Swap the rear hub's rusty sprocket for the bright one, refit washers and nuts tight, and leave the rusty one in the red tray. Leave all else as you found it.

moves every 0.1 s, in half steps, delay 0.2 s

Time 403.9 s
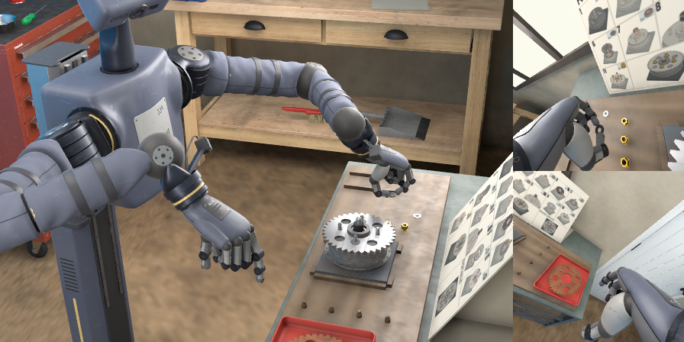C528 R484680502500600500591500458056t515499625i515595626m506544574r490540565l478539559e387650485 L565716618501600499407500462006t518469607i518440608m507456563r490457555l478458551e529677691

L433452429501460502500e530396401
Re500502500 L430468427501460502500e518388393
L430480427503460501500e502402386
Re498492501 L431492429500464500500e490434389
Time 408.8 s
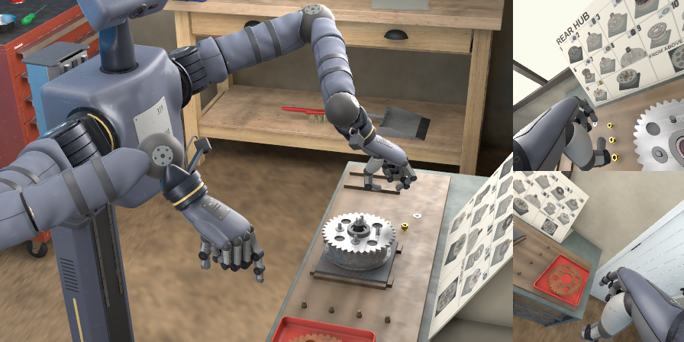C528 R484680502500600500591500458056t515499625i515595626m506544574r490540565l478539559e387650485 L571714615499600501402499521018t517476607i517431608m507456574r490459566l478461560e528641696

L560556549500556500500
L549558538499546498500
L532556524497534499500
L515552511497522499500
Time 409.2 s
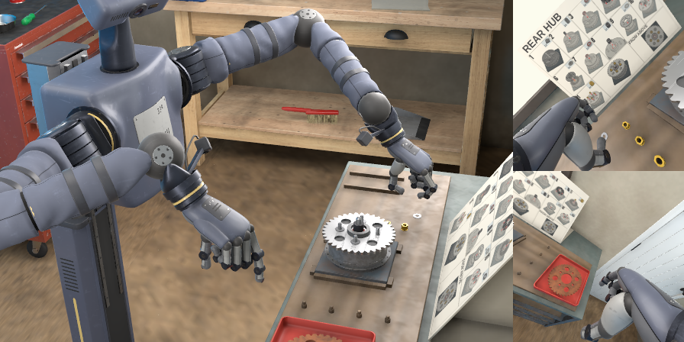C528 R484680502500600500591499458056t515499625i515595626m506544574r490540565l478539559e387649485 L583725625499600501418499557018t517476607i517431608m507456574r490459566l478461560e526648704

L505536502499512498500
L500522500
hold
L500502500
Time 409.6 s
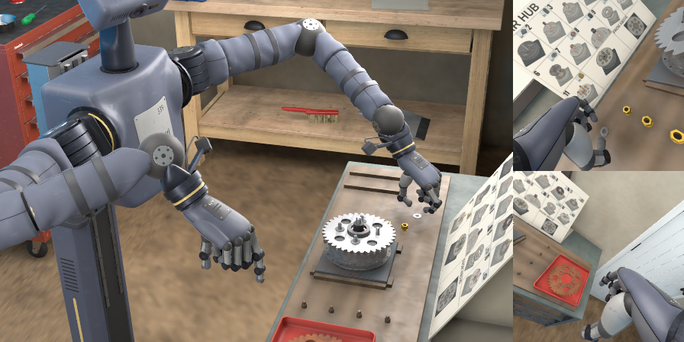C528 R484680502500600500591500458056t515499625i515595626m506544574r490540565l478539559e387649485 L586735627500600500427500569018t517476607i517431608m507456574r490459566l478461560e527652703

hold
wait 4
L500504500
L500508500
L500512500
